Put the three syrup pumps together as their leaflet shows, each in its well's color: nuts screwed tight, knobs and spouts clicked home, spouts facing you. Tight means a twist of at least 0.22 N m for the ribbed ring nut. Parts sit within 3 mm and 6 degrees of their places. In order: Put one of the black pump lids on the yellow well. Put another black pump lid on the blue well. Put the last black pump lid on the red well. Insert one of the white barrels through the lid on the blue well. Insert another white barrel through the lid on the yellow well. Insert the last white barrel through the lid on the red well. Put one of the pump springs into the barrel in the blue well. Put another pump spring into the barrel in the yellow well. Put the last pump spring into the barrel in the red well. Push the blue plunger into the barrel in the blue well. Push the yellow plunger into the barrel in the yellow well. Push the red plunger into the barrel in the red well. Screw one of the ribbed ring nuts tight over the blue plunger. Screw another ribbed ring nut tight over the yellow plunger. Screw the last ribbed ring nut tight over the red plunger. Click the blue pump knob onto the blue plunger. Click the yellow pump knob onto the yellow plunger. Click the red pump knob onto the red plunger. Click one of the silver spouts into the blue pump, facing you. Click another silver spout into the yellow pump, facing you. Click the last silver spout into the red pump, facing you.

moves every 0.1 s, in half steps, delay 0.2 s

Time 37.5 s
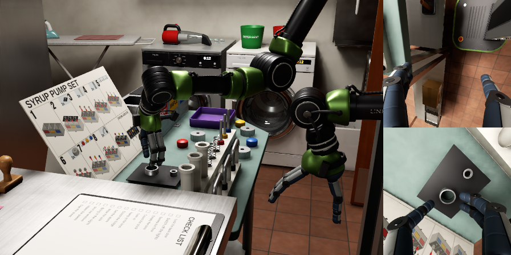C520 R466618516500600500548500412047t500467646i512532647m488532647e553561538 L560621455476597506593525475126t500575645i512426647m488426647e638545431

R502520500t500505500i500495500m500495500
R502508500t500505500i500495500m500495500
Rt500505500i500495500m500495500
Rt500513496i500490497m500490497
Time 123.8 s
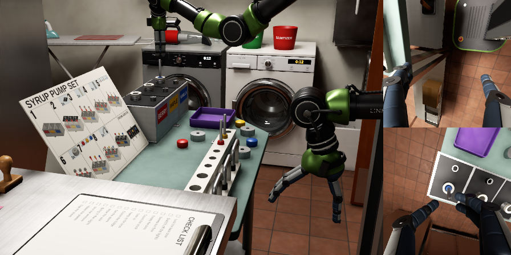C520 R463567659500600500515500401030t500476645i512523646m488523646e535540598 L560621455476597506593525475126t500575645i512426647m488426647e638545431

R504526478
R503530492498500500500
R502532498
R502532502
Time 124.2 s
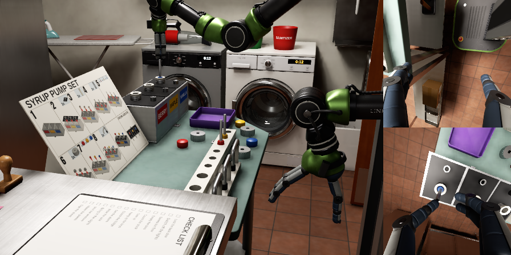C520 R463570653500600500515500401030t500476645i512523646m488524646e536543595 L560621455476597506593525475126t500575645i512426647m488426647e638545431

R502536502
R502530500t500499501
hold
Rt500497502
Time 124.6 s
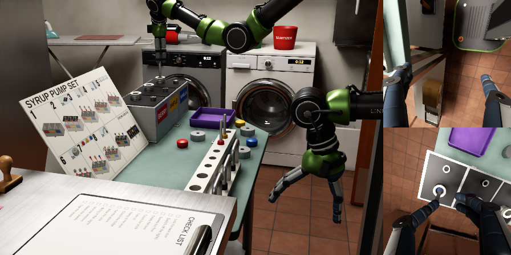C520 R463573653500600501515501401029t500477644i512523646m488524646e537544594 L560621455475597506593525475126t500575645i512426647m488426647e638545431

hold
Rt500496503
R502522498
R502520498
R502506498t500495503
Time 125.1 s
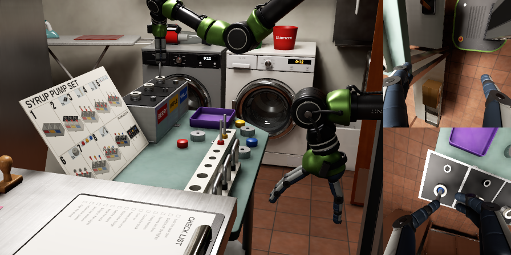C520 R463573653499600502515502401028t500478644i512523646m488524646e537545594 L560621455475597506593525475126t500575645i512426647m488426647e638545431

R505490497
R513482484t500495503
R526476468496496499500t500496502
R548478438498494500500t500499500
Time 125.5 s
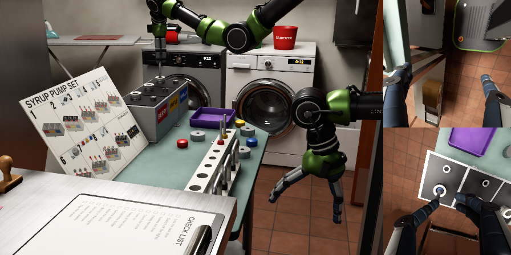C520 R464573653500600501515501401030t500476646i512523646m488524646e537545594 L560621455475597506593525475126t500575645i512426647m488426647e638545431

R567486409500492500500t500508498i500497500m500497500
R584498387500490500500t500509498i500496500m500496500
R589508380500490500500i500496500m500496500
R590516376498488500500i500496500m500496500
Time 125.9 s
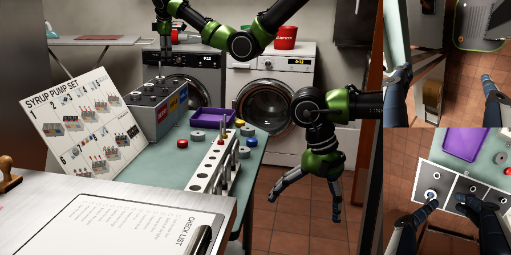C520 R470570643500600500518500402028t500477647i512521646m488522646e541550590 L560621455476597506593525475126t500575645i512426647m488426647e638545431

R589522378498486498500t500505499i500498500m500498500
R591528378498484498500t500512496i500493498m500493498
R591532378500482498500t500499500i500499501m500499501
R593536381500480500500t500496501m500500501
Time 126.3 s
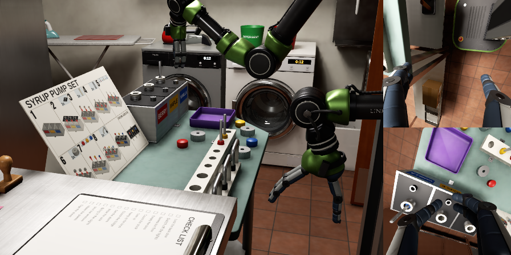C520 R484573625500600500525500403017t500484645i512517646m488518646e553562579 L560621455476597506593525475126t500575645i512426647m488426647e638545431

R593542383500478500500i500502501
R590546384498478500500
R590552386498480498500
R588554386498484498500
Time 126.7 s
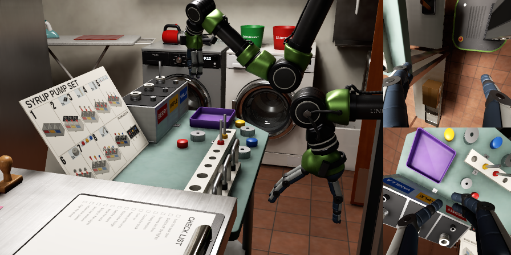C520 R498579606499600501535501406017t500483645i512516647m488517647e570571569 L560621455476597506593525475126t500575645i512426647m488426647e638545431

R587558388498486498500
R585562391500488500500
R579566399500488500500
R564564418
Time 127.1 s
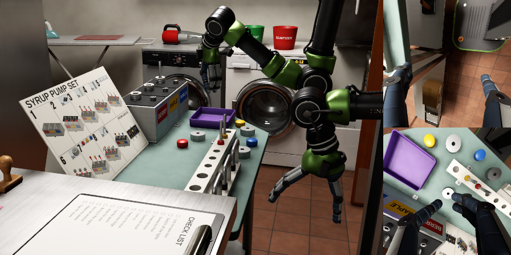C520 R512587589500600501543500410017t500482646i512517647m488517647e589575561 L560621455476597506593525475126t500575645i512426647m488426647e638545431

R545556443498494500500
R524538468498496500500
R511522486
hold
